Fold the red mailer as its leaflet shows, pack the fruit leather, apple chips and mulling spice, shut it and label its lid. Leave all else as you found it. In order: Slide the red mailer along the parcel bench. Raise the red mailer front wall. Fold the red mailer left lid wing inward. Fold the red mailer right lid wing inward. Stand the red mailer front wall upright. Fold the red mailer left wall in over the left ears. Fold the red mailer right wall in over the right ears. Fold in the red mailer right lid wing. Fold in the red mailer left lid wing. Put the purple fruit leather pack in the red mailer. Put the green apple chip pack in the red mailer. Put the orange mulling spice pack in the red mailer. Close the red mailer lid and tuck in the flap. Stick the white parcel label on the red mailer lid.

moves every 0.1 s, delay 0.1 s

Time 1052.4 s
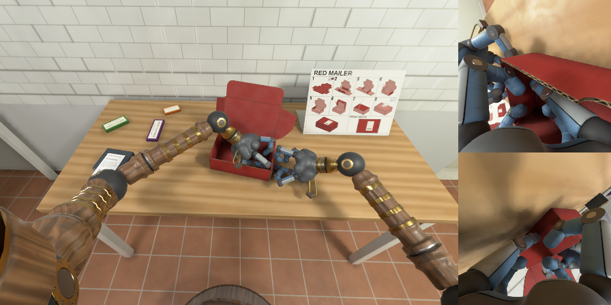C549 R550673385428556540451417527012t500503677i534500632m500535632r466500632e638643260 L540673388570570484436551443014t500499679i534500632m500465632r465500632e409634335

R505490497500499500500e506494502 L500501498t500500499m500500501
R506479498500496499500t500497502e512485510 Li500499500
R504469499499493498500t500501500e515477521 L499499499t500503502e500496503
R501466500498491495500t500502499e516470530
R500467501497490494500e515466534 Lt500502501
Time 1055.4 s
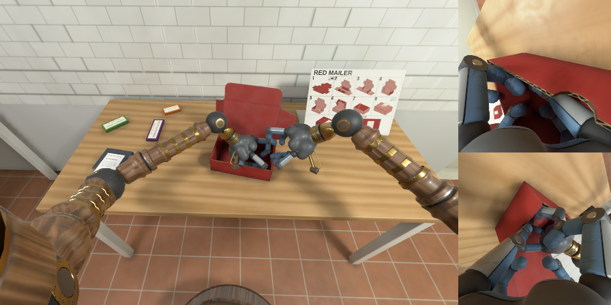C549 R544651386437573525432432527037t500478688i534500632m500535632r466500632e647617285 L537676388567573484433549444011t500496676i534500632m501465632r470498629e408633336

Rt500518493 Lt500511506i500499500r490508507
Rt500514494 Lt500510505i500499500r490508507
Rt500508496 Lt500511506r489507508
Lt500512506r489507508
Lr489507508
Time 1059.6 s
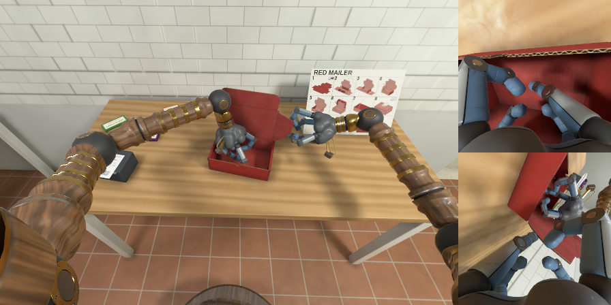C549 R561647406415546524464414536015t500500679i534500632m500535632r466500632e639624289 L511675398526596486411517458011t500496676i534500632m501465632r466500633e406608350

R474498483501517493500
R472498489500518492500 Lt500518509r499500499
R471499495500519492500 Lt500517509
R472499502502519493500t500501500 Lt500518509
R473499508503517494500e493500512 Lt500519509
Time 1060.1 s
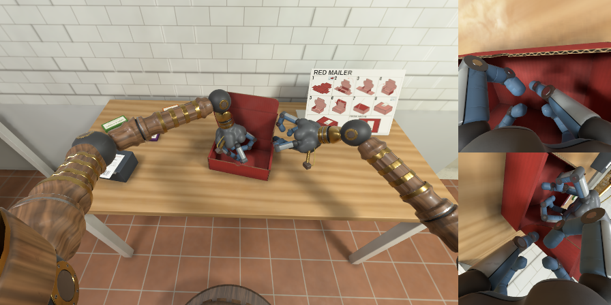C549 R549647402435556551466418547014t500500679i534500632m499534631r466500632e645626277 L511674398526596486411518457011t500496677i534500632m501465632r466501631e406608350

R474501512503516494500e485505518
R478502516503516494500t500499500m503502503e477513520 Lt500520509r499499501
R486501519503515495500t500499500 Lr499499501
R492500519503513496500 Lt500521509
R496500512502508498500m500500499 Lt500522510
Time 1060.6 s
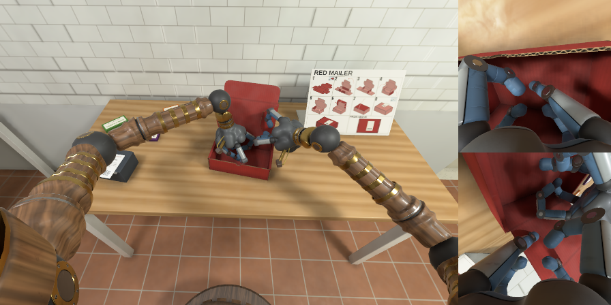C549 R541647409456557569473418551015t500500679i534500632m500534632r466500632e637632283 L511675398526596487411518457011t500496677i534500632m501465632r465500632e406608350

Rt500501499 Lt500523510r501500500
hold
Lt500524510
hold
Lt500521510
Rt500501500 Lt500521510
Lt500522511
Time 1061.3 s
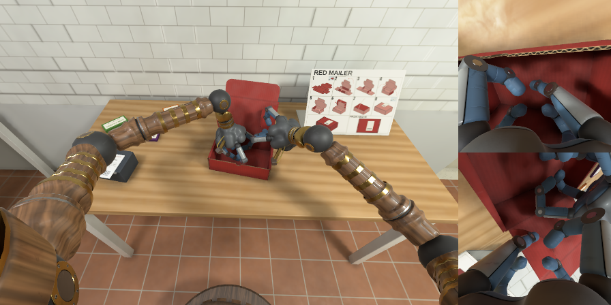C549 R540647412462557573475418551015t500500678i534500632m500534632r466500632e633634285 L511675398526596487411518458014t500498677i534500632m501465632r466500632e406608350

Lt500521510
Rt500499500
Rt500499500 Lt500523510
hold
Lt500522510
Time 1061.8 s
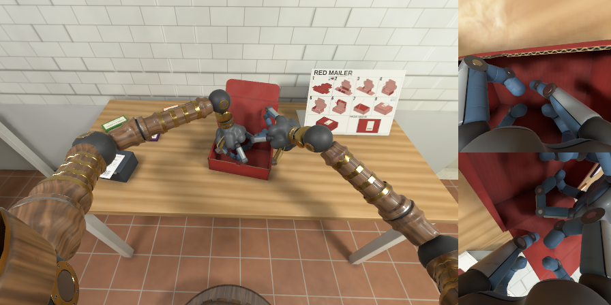C549 R540647412462557573475418551014t500500678i534500632m500534632r466500632e633634285 L511674398526596487411518458013t500498677i534500632m501465632r466500632e406608350

Lt500523511
Rt500500501
Lt500522511
Lt500524510
Rt500498501
Rt500501499 Lt500525510
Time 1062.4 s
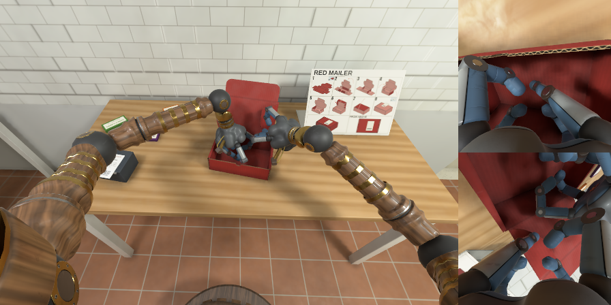C549 R540647412462557573475418551014t500501679i534500632m500534632r466500632e633634285 L511674398526596487411518458012t500497678i534500632m501465632r466500632e406608350

Lt500523511
Rt500498501 Lt500525511
Rt500498501 Lt500523510
Lt500525510
Rt500497501 Lt500523510
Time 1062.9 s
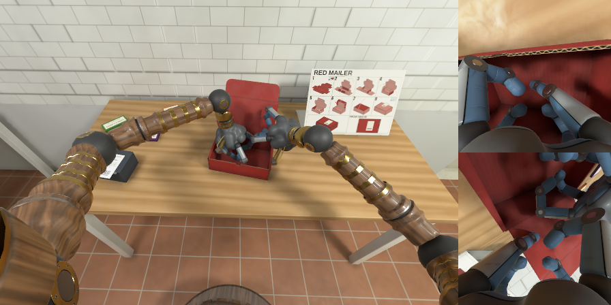C549 R540647412462557573475418551013t500501678i534500632m500534632r466500632e633634285 L511674398526596487411518458013t500498677i534500632m501465632r466500632e406608350

Lt500524511
R500500498500499500500
R504500488500493500500 Lt500523511
R508500480501486501500 Lt500522511
R515500478502482502500t500499501 Lt500521510
